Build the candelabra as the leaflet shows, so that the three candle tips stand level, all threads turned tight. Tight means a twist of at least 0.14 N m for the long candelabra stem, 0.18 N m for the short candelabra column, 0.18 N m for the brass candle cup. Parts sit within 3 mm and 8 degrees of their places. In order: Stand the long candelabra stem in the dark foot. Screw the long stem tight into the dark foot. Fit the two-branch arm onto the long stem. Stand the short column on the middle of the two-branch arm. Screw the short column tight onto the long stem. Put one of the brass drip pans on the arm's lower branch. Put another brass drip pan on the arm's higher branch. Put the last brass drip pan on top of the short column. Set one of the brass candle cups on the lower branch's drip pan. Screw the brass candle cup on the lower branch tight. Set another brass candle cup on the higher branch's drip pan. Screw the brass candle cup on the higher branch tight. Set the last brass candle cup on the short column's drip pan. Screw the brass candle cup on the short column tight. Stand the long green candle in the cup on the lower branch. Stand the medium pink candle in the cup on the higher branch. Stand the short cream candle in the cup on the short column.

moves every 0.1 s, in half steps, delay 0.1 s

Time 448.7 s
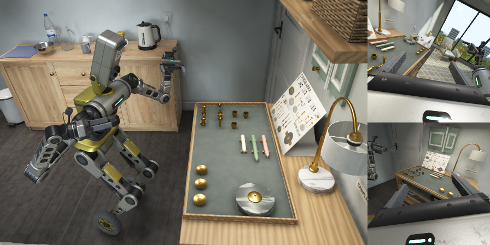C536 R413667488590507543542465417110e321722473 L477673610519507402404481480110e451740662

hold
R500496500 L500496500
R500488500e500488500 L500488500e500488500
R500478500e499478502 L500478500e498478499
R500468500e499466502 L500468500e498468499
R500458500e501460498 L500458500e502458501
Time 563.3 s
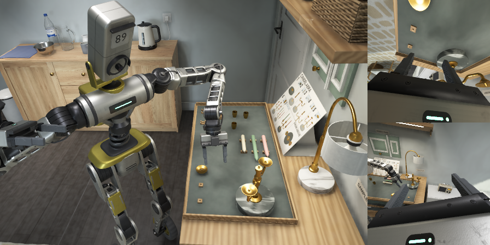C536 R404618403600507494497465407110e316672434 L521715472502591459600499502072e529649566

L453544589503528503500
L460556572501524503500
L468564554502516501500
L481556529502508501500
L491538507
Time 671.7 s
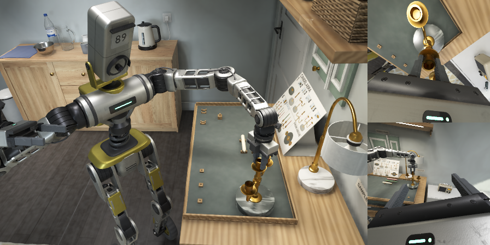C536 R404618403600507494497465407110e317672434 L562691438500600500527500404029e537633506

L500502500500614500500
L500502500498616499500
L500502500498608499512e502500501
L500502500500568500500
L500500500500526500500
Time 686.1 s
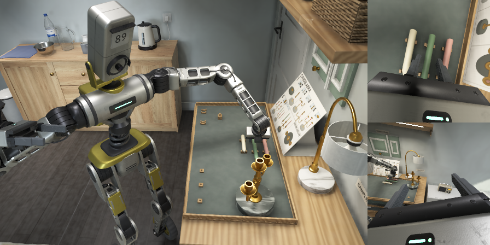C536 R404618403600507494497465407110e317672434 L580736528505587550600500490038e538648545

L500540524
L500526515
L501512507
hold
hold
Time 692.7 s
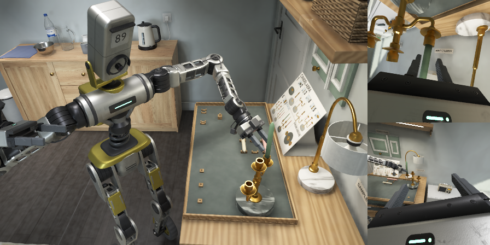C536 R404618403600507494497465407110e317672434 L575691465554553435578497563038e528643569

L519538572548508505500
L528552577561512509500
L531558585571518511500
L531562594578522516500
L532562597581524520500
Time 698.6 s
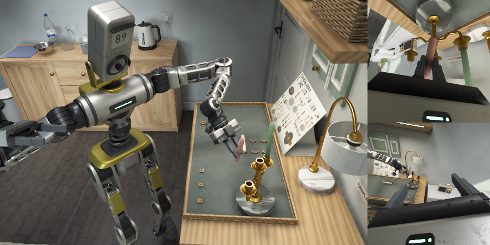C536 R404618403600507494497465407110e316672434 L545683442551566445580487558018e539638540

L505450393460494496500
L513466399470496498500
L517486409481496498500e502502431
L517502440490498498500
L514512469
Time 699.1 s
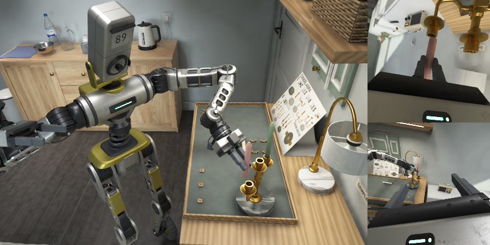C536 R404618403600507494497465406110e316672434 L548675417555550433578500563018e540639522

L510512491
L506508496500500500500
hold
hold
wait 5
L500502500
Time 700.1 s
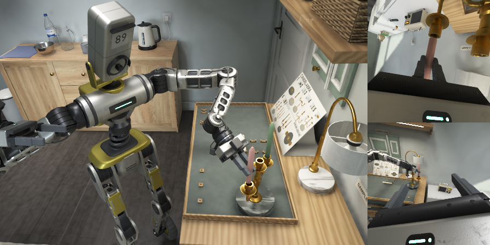C536 R404618403600507494497465407110e316672434 L549677416555550433578500563018e540640521

L503506499
L503508499
L503510499
L500512500
L500512500
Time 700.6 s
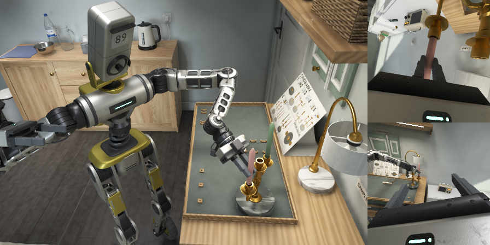C536 R404618403600507494497465407110e316672434 L550679415555550433578500563018e540641520

L500512500
L499514502
L499512502
L500510500
L500512500
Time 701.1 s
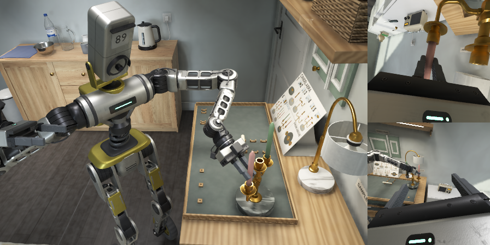C536 R404618403600507494497465407110e316672434 L550682415555550433578500563018e540643520

L500510500
L499506502
L499502502
hold
hold
L500500500502500501514
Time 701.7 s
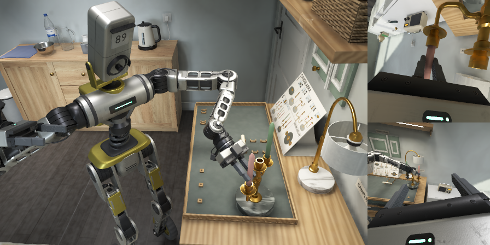C536 R404618403600507494497465407110e316672434 L550684415555550433578500563018e540644520

hold
hold
L500500500
hold
hold
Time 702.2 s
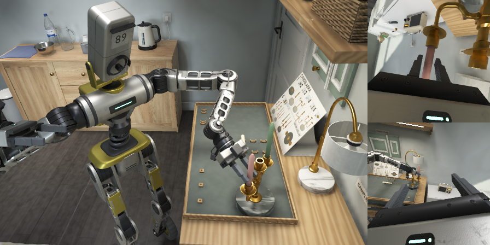C536 R404618403600507494497465407110e316672434 L550684415555551433578499563032e540644520

hold
L492494509
L486486522500500500506
L485480544
L491480566
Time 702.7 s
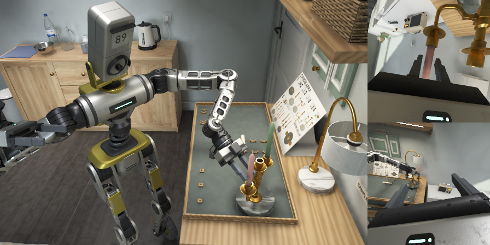C536 R404618403600507494497465407110e316672434 L548682419555550433578500563038e541643524

L505488589e498492591
L518494604e489494611
L526498607e477500619
L526500607e465504622
L527502608e452504621
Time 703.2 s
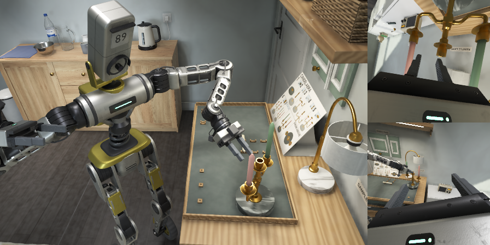C536 R404618403600507494497465407110e316672434 L551680444555550433578499563038e536642553

L527502608502500501500
L527504608510500502500
L529512609525502502500
L528526610549508504500
L524542611569514508500
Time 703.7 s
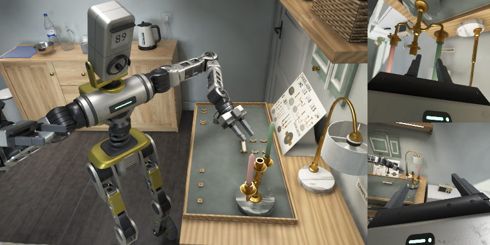C536 R404618403600507494497465407110e316672434 L558682473553559439578493562038e520643578

L519560606577518514500
L516570603578522516500
L516578599578524521500
L513582595577524523500
L511586590574526526500
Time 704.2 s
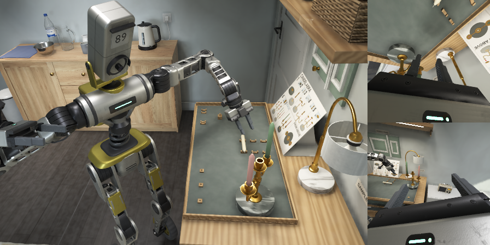C536 R404618403600507494497465407110e316672434 L563698500534593484590472532038e522642576

L511588585572526529500
L509590580571526533500
L508588573566526535500e546518429
L508584562553520529500e535520434
Re502504494 L507576549537514520500e526520444
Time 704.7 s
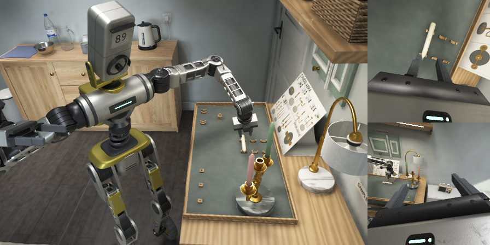C536 R404618403600507494497465407110e316672434 L565722522510592539600492495038e533646560

L501560533520508513500
L503536514
L499518506
hold
hold
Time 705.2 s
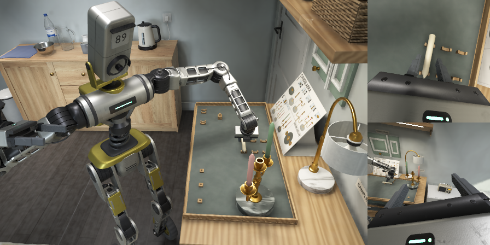C536 R404618403600507494497465407110e316672434 L566733528504587550600501490038e535649555

L501500498
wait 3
L500510504
L502520512
L502536520501500498500
L502544525
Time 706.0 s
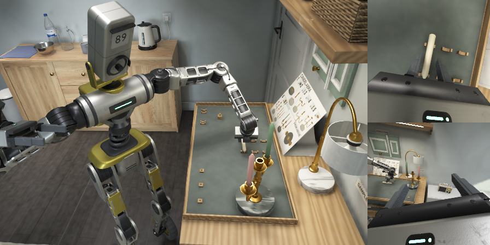C536 R404618403600507494497465407110e316672434 L566736529505587550600500490038e535650555

L503540523
L502526516
L500512509
hold
L500500500
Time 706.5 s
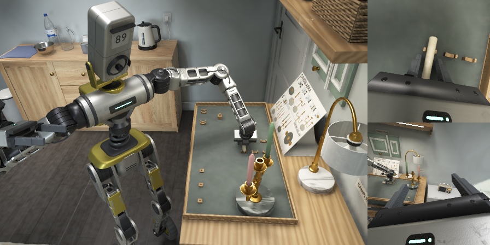C536 R404618403600507494497465407110e316672434 L566743533505587550600499490038e535651555

L501500498500500500462
hold
L500500500
hold
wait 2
L500488500
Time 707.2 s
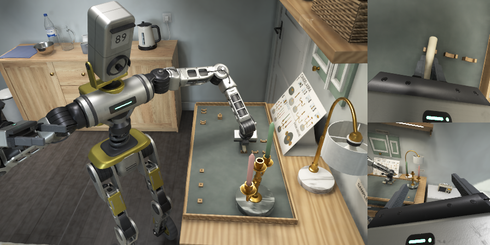C536 R404618403600507494497465407110e316672434 L567743533505587550600499490018e535651555

L500472496
L498454475496498498500
L495440452492496494500
L494432428480492487500
L493430416469488480500
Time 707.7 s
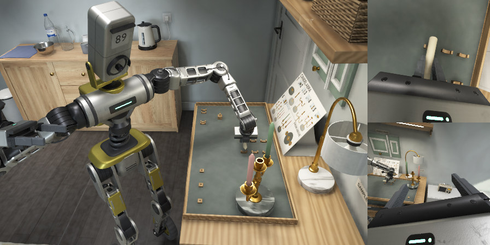C536 R404618403600507494497465407110e316672434 L566733526507589546600496492018e534648558

L493432410460484476500
L495432406457482475500
L496432404452482475500
L493430405451482477500
L493428405450482480500
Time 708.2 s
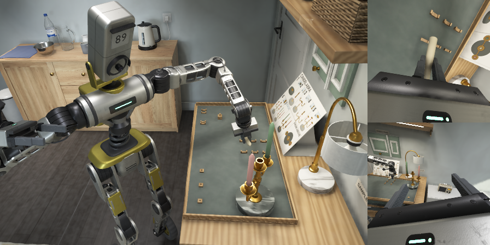C536 R404618403600507494497465407110e316672434 L564714502524596512596474513018e531645563

L495428406451484483500
L496428404449484482500
L493426405448484484500
L493424405447484486500
L493424405446484488500e510492487
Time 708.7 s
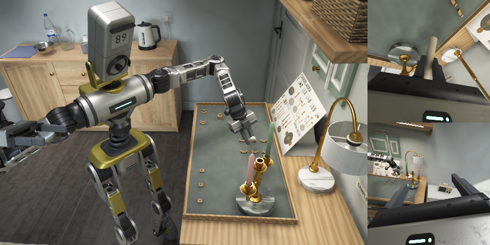C536 R404618403600507494497465407110e316672434 L563695477540587473587472541018e532643563

L492424407446486490500e512492481
L492424407448488490500e512494477
L494422408447490492500e514498469
L495426406448490495500e519498460
L500444410459494495500
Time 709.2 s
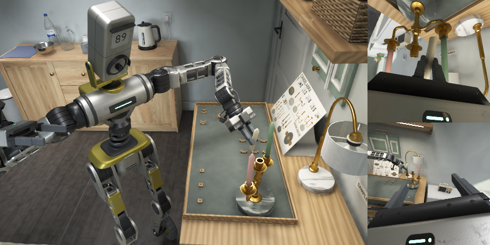C536 R404618403600507494497465407110e316672434 L561674452552562442579490560018e535642555

L505466417473496497500
L509492443487498499500
L510508472
L508510491498500499500
L506506496
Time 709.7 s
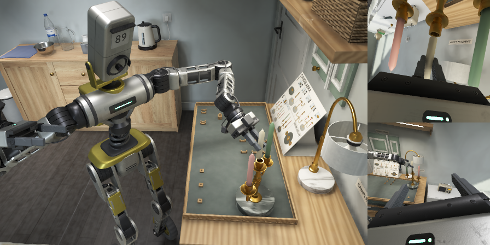C536 R404618403600507494497465407110e317672434 L562669437555550433577499563018e538643545

L503504499
L500502500
hold
hold
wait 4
L502504501
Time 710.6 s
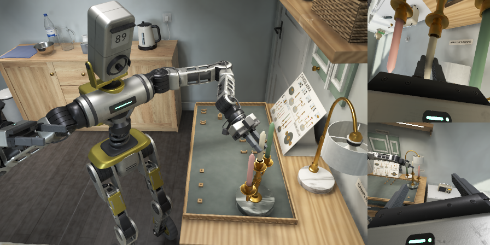C536 R404618403600507494497465407110e317672434 L563670436555550433577499563018e538643545

L501508503
L501512503499500502500
L500512500
L500512500
L500512500
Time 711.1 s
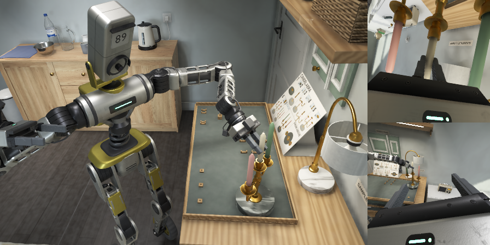C536 R404618403600507494497465407110e317672434 L563673436555550433577500563018e538644545

L500510500
L499510502
L499512502
L500512500
L500510500
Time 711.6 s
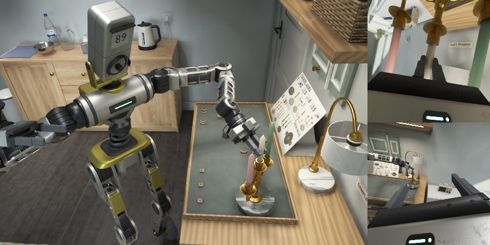C536 R404618403600507494497465407110e317672434 L563676436555550433577500563018e538645545

L498506499
hold
hold
L499500502500500500514
hold
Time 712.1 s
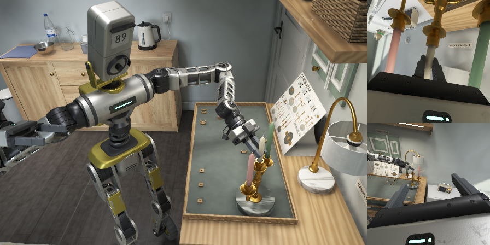C536 R404618403600507494497465407110e317672434 L563676436555550433577500563022e538645545

hold
L500500500
hold
hold
hold
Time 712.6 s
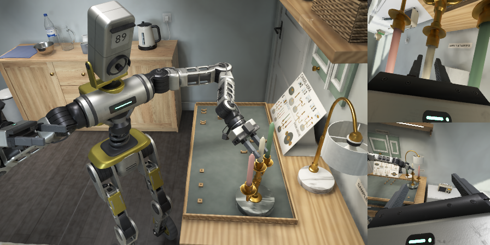C536 R404618403600507494497465407110e317672434 L563676437555550433577500563032e538645545

hold
hold
hold
L495496507
L487490516500500500538
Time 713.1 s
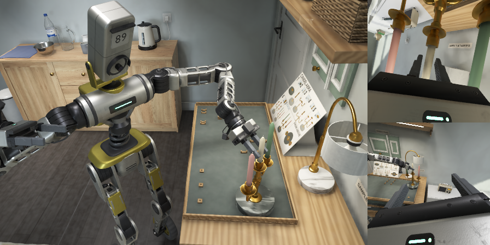C536 R404618403600507494497465407110e317672434 L563676437555550433577500563032e538645546

L474480530504500502500
L462476542508500506500
L446476555517500516500
L433484565528500525500
L431488564532500527500
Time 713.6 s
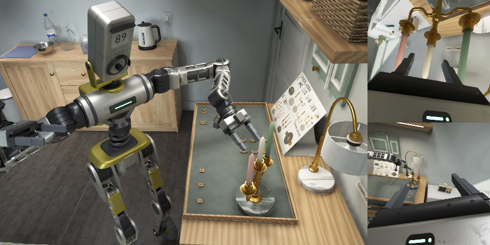C536 R404618403600507494497465407110e317672434 L551671449549563440577501564070e536642553

L439492556529500523500e495478511
L457494540520500515500
L474496526510500507500
L488498512
hold
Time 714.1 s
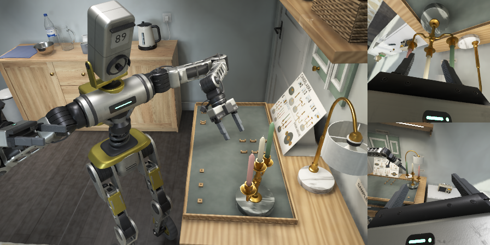C536 R404618403600507494497465407110e317672434 L541669459541576450577500563070e535639555

hold
hold
hold
hold
hold
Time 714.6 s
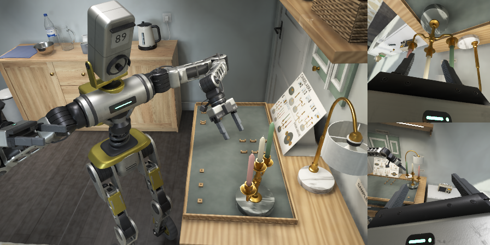C536 R404618403600507494497465407110e317672434 L541669459541576450577500564070e535639555

hold
hold
hold
hold
hold
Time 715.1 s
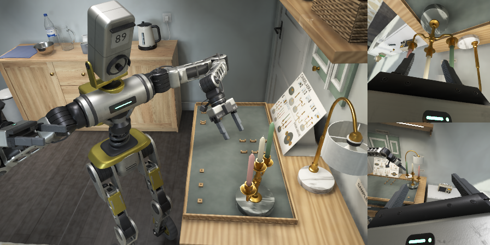C536 R404618403600507494497465407110e317672434 L541669459541576450577500564070e535639555

done
